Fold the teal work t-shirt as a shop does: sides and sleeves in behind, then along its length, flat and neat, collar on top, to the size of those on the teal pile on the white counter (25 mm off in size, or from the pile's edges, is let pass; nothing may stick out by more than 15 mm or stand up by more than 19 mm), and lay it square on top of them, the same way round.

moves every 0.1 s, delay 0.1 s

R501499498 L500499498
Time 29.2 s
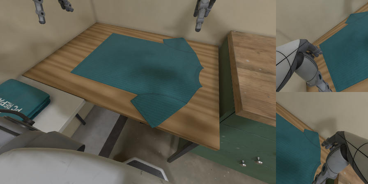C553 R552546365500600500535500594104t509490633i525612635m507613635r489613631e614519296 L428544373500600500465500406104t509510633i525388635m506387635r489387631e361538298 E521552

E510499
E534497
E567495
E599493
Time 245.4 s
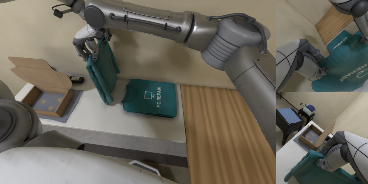C553 R452583356501600505401500512004t517543633i525563635m506563635r489560632e557542318 L456583394502598517401500512004t517458633i524438635m507437635r489441631e379526321 E520553

R490506500500499500500t501514495e485500499 L489506501t501487495
R491506499t501514494e486496499 L490505500t501487495
R492505500t501514494e490494498 L491505499t501487495
R493504499501500501500t501514495e490493499 L493504499t501487495
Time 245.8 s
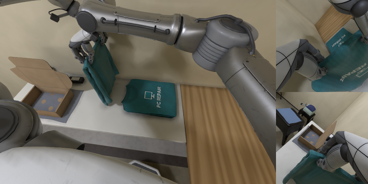C553 R446586356501600504401501511004t517543633i525563636m506563635r489560632e551542318 L451586395502598518401500511004t517458633i524438635m507437635r489441631e377527320 E520553

R494503499t501514495e491496499 L495503499t501487495
R496501498t501514495e492496499 L496501499t501487495
Rt501514495 Lt501487495
Rt501514495 Lt501487495
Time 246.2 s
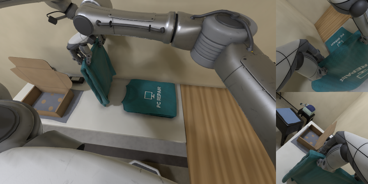C553 R443588357501600505401500511004t517543633i525563635m506563635r489560632e549539317 L448588395502598518401500511004t517458633i524438635m507437635r489441631e377527319 E520553

R501498498t501514495 Lt501487495
Rt501514495 Lt501487495
Rt501514495 Lt501487495
Rt501514495 Lt501487495
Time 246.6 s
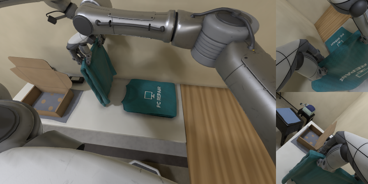C553 R443588357500600505401500511004t517543633i525563635m506563635r489560632e549539317 L448588395502598518401500511004t517458633i524438635m507437635r489441631e376527319 E520553

R501498497t501514495 L502499498t501487495
Rt501514495 Lt501487495
Rt501514495 Lt501487495
Rt501514495 L501498499t501487495
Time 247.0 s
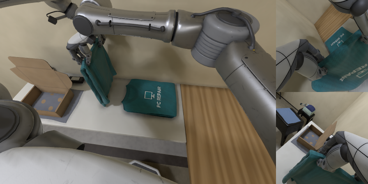C553 R443588357500600505401500511004t517543633i525563635m506563635r489560632e549539317 L448588395502598518401500511004t517458633i524438635m507437635r489441631e377527319 E520553

Rt501514495 Lt501487495
Rt501514495 Lt501487495
Rt501514495 Lt501487495
Rt501514494 Lt501487495
Rt501514494 Lt501487495
Rt501514495 Lt501487495
Rt501514495 Lt501487495
Rt501514495 Lt501487495
Rt501514495 Lt501487495
Rt501514495 Lt501487495
Rt501514495 Lt501487495
R502499498t501514495 L502499498t501487495
R505503497t501514495 L505502498t501487495
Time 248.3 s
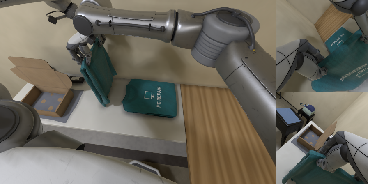C553 R443588357500600505401500511004t517543633i525563635m506563635r489560632e549539317 L448588395502598518401500511004t517458633i524438635m507437635r489441631e377527319 E520553

R509506497t501514495 L508506497t501487495
R511508497t501514495 L511508497500499501500t501487495
R512509497500500501500t501514495 L512508497t501487495
R513509497t501514495 L512508497t501487495
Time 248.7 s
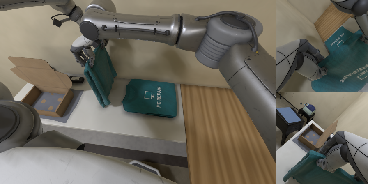C553 R447592356500600505401499511004t517543633i525563635m506563635r489560632e554541318 L452592395501598517401499511004t517458633i524438635m507437635r489441631e378528321 E520553

R513509497t501514495 L512509497t501487495
R514509497t501514495 L514510497501500501500t501487495
R515509497500500501500t501514495 L515510497t501487495
R516509497t501514495 L516509497t501487495
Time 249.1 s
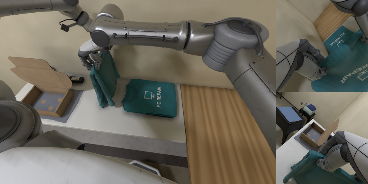C553 R453596356499600505401498511004t517543633i525563635m506563635r489560632e560545318 L457596395500598518401498511004t517458633i524438635m507437635r489441631e380530324 E520553

R517509497500500501500t501514495 L517508497501500501500t501487495e509503511
R518509496t501514495 L518508496t501487495e510503512
R519509496500500501500t501514495 L518508496500500501500t501487495e510505512
R520509496500500501500t501514495 L519509496500500501500t501487495e510507512
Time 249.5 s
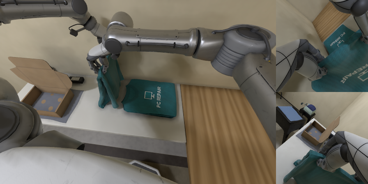C553 R460601355497600505401497511004t517543633i525563636m506563635r489560632e568548318 L465601394499598518401497511004t517458633i524438635m507437635r489441631e382532327 E520553

R520509496500499502500t501514495 L520509497501499501500t501487495e511505512
R520509496t501514494i499490496 L521508496501499501500t501487495
R521509496500500501500t501514494 L522507496501500502500t501487495
R521508496500500502500t501514495 L521509496t501487495
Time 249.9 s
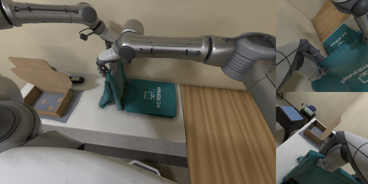C553 R469605354495600505401495511004t517543633i525562635m506563635r489560632e577552316 L473605393497598518401495510004t517458633i524438635m507437635r489441631e387533332 E520553

R522508496500500502500t501514495 L521509497501500502500t501487495
R522509496500500502500t501514495 L522508496t501487495
R521509496500500502500t501514495e519509494 L522508496501499502500t501487495
R521509496500500502500t501514495e520508493 L521508496500499502500t501487495
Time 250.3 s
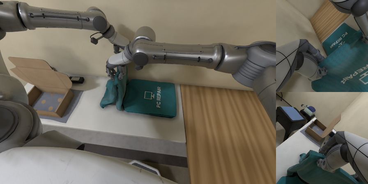C553 R476609353492600506401491511004t517543633i525562635m506563635r489560632e585556314 L481609392494598519401492510004t517458633i524438635m507437635r489441631e391535336 E520553

R521508496501500503500t501514495e521510492 L521508496500500502500t501487495
R521508496501500503500t501514495e520509492 L521508497501500502500t501487495
R521508497500500502500t501514495e518508492 L520508497501499502500t501487495
R520509496500499502500t501514495 L520508496501499502500t501487495
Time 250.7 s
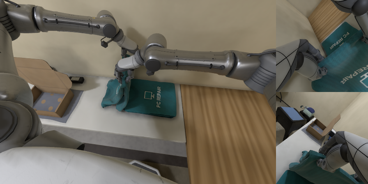C553 R485613352488599507401487511004t517543633i525562635m506563635r489560632e594559311 L490613391491598519401489509004t517458633i524438635m507437635r489442631e397537341 E520553

R519509496500499503500t501514495 L519508496501500503500t501487495
R518508496500500503500t501514495 L518508496501500503500t501487495
R518508497500500502500t501514495 L518508496t501487495
R517508496500500502500t501514495 L517508496501500502500t501487495e519503510
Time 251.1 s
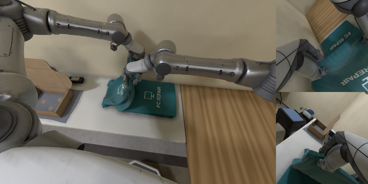C553 R494618352484598506402483510004t517543633i525562635m506563635r489560632e603564306 L498618390487597519402485508004t517458633i524438635m507437635r489442631e405541346 E520553

R516508496501500502500t501514495 L516508497t501487495e520503510
R515508496501500502500t501514495 L516508497500499502500t501487495e518506509
R514508497500500503500t501514495 L514508497500499502500t501487495
R513507497t501514495 L513507497501500502500t501487495
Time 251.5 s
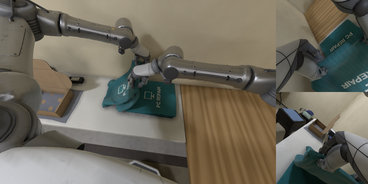C553 R499621351481598507402480510004t517543633i525562635m506563635r489560632e608567303 L504621390484597519402482507004t517458633i524438635m507437635r489442631e410542349 E520553

R513507497500500502500t501514495 L513506497501500502500t501487495
R512506497501500502500t501514495 L512505497t501487495
R510505497t501514495 L511505497501500501500t501487495
R506503497500500501500t501514495 Lt501487495
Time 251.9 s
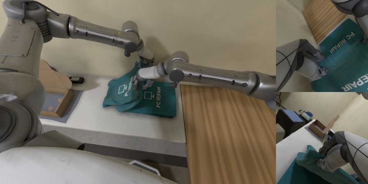C553 R504624350478597508403477510004t517543633i525562635m506563635r489560632e612570299 L509624389481596520402479507004t517458633i524438635m507437635r489442631e415544351 E520553

Rt501514495 L502500498t501487495
Rt501514495 L500499498500500500500t501487495
Rt501514495 Lt501487495
Rt501514495 L500498499t501487495
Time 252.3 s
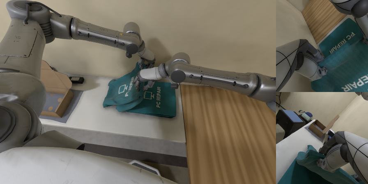C553 R505625350477597507403476510004t517543633i525562635m506563635r489560632e614571298 L510625389481596520403479507004t517458633i524438635m507437635r489442631e417545352 E520553

Rt501514495 Lt501487495
Rt501514495 Lt501487495
Rt501514495 Lt501487495
Rt501514495 Lt501487495
Rt501514495 Lt501487495
Rt501514495 Lt501487495
Rt501514495 Lt501487495
Rt501514495 Lt501487495
Rt501514495 Lt501487495
R503501498t501514495 L504501498500500501500t501487495
R507503498501500501500t501514495 L507504498t501487495
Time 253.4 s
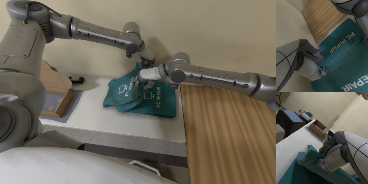C553 R505625350477597507403477510004t517543633i525562635m506563635r489560632e614572298 L510625389480596520403479507004t517458633i524438635m507437635r489442631e418545352 E520553

R510505498t501514495 L510506498500500502500t501487495
R511507497500500502500t501514495 L511507497t501487495
R511508497500500502500t501514495 L511507497501500501500t501487495
R511508497500500502500t501514495 L511507497501499501500t501487495
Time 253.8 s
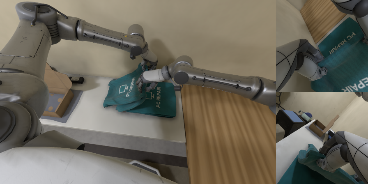C553 R509628350475597508404474510004t517543633i525562635m506563635r489560632e616573296 L513628389479596520403477507004t517458633i524438635m507437635r489442631e421546353 E520553

R511508497500500502500t501514495 L512508497501499502500t501487495
R512509497500500502500t501514495 L513509497500500502500t501487495
R514509498501500502500t501514495 L514509497500500502500t501487495
R514510497501501502500t501514495 L514510498501500502500t501487495
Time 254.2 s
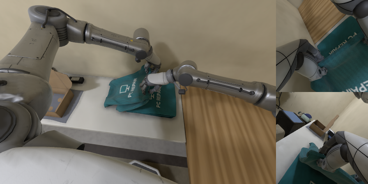C553 R514632349472596508405472510004t517543633i525563635m506563635r489560632e619577292 L518632388476595520404474507004t517458633i524438635m507437635r489442631e427549355 E520553

R514510497500500502500t501514495 L514510497501500502500t501487495
R514511497500500502500t501514495e506508491 L514510497501500502500t501487495
R514512497500500502500t501514495e506508491 L514511497t501487495
R514512497500500502500t501514495 L514512497501500502500t501487495
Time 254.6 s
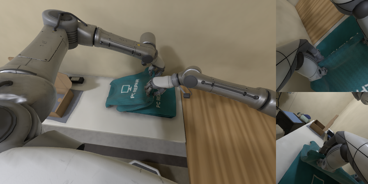C553 R520638349469595508406468510004t517543633i525563635m506563635r489560632e623581287 L525638388473594521405471506004t517458633i524438635m507437635r489442631e435553357 E520553

R513512497501500502500t501514495 L514512497501499502500t501487495
R514512497501500502500t501514495 L514512497500499502500t501487495e521507501
R514512496500500503500t501514495 L513512497500500502500t501487495
R513512497t501514495 L513511497501500502500t501487495
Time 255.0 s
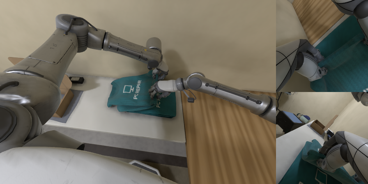C553 R525643348466594509407465510004t517543633i525563635m506563635r489560632e625585283 L530643387470593520405468505004t517458633i524438635m507437635r489442631e441557357 E520553

R513512497500500502500t501514495 L513512497501500502500t501487495
R513511497501500502500t501514495 L513511497501500502500t501487495
R512511498501500502500t501514495 L512511497t501487495
R511510498t501514495 L512510497501499501500t501487495
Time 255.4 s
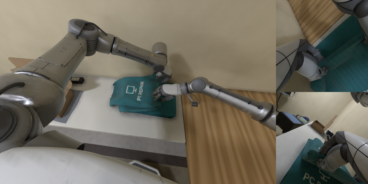C553 R532649348462592510408461509004t517543633i525563635m506563635r489560632e626591277 L536649387466592521407465505004t517458633i524438635m507437635r489442631e451561357 E520553

R511509497500499501500t501514495 L511509497t501487495
R511508497500500502500t501514495 L510508498500500501500t501487495
R510508497t501514495 L510507498500500501500t501487495
R510507498500500501500t501514495 L510506498501500501500t501487495
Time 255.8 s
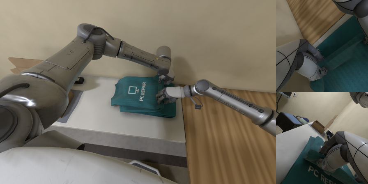C553 R536653347460591510409459509004t517543633i525563635m506563635r489560632e627595273 L541654386465591521407463504004t517458633i524438635m507437635r489442631e457564356 E520553

R509507498t501514495 L509506498501500501500t501487495
R507506498t501514495 L508506498t501487495
R504503499t501514495 L505503499t501487495
R502501499500500500500t501514495 L501501498500500500500t501487495
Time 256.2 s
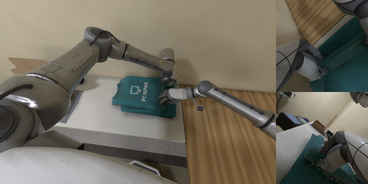C553 R539656347459591509409459509004t517543633i525563635m506563635r489560632e627597271 L544656386464591521408462504004t517458633i524438635m507437635r489442631e461566356 E520553

Rt501514495 Lt501487495
Rt501514495 L499499499t501487495
Rt501514495 Lt501487495
Rt501514495 Lt501487495
R499499499t501514495 Lt501487495
R498499500t501514495 L498499500t501487495
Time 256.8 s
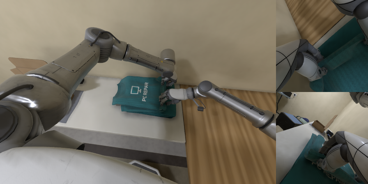C553 R540656347459591509409458509004t517543633i525563635m506563635r489560632e627597271 L544656386464591521408462504004t517458633i524438635m507437635r489442631e462567356 E520553

Rt501514495 Lt501487495
Rt501514495 Lt501487495
Rt501514495 Lt501487495
Rt501514495 Lt501487495
Rt501514495 Lt501487495
Rt501514495 Lt501487495
Rt501514495 Lt501487495
Rt501514495 Lt501487495
Rt501514495 Lt501487495
Rt501514495 Lt501487495
Rt501514495 Lt501487495
Rt501514495 Lt501487495
Rt501514495 Lt501487495
Rt501514495 Lt501487495
Rt501514495 Lt501487495
Rt501514495 Lt501487495
Rt501514495 Lt501487495
Rt501514495 Lt501487495
Rt501514495 Lt501487495
Rt501514495 Lt501487495
Rt501514495 Lt501487495
Rt501514495 Lt501487495
Rt501514495 Lt501487495
Rt501514495 Lt501487495
Rt501514495 Lt501487495
Rt501514495 Lt501487495
Rt501514495 Lt501487495
Rt501514495 Lt501487495
Rt501514495 Lt501487495
Rt501514495 Lt501487495
Rt501514495 Lt501487495
Rt501514495 Lt501487495
Rt501514495 Lt501487495
Rt501514495 Lt501487495
Rt501514495 Lt501487495
Rt501514495 Lt501487495
Rt501514495 Lt501487495
Rt501514495 Lt501487495
Rt501514495 Lt501487495
Rt501514495 Lt501487495
Rt501514495 Lt501487495
Rt501514495 Lt501487495
Rt501514495 Lt501487495
Rt501514495 Lt501487495
Rt501514495 Lt501487495
Rt501514495 Lt501487495
Rt501514495 Lt501487495
Rt501514495 Lt501487495
Rt501514495 Lt501487495
Rt501514495 Lt501487495
Rt501514495 Lt501487495
Rt501514495 Lt501487495
Rt501514495 Lt501487495
R500500499t501514495 L500499499t501487495
R503501498500500501500t501514495 L503501498t501487495
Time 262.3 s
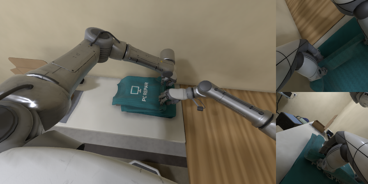C553 R540656347459591509409459509004t517543633i525563635m506563635r489560632e627597271 L544656386464591521408462504004t517458633i524438635m507437635r489442631e461567356 E520553

R505502498t501514495 L506502498500500501500t501487495
R508503498t501514495e501502499 L507503497t501487495
R509503498t501514495e502501499 L508503497t501487495e514503497
R509504498501500501500t501514495e501503497 L509504497t501487495
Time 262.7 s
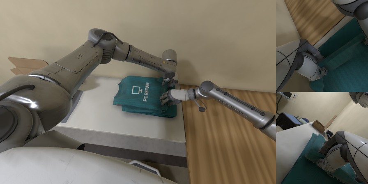C553 R543657346458590509410458509004t517543633i525563635m506563635r489560632e628597270 L547658385463590521408461504004t517458633i524438635m507437635r489442631e465567355 E520553

R509504497t501514495 L510503498t501487495
R510504497t501514495 L510504497500500501500t501487495
R511504497t501514495 L510504497t501487495
R511504497500500501500t501514495 L511504497t501487495
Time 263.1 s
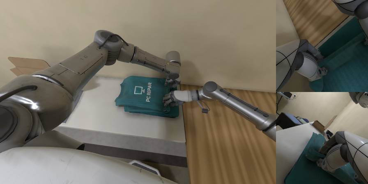C553 R547659346457590510410457509004t517543633i525563635m506563635r489560632e629599268 L552660385461590521409460504004t517458633i524438635m507437635r489442631e471569353 E520553

R511504497t501514495 L511503497501500500500t501487495
R510504497t501514495 L510503497t501487495
R510504497t501515495 L509503497t501487495
R509503497t501515495 L509503497500500500500t501487495
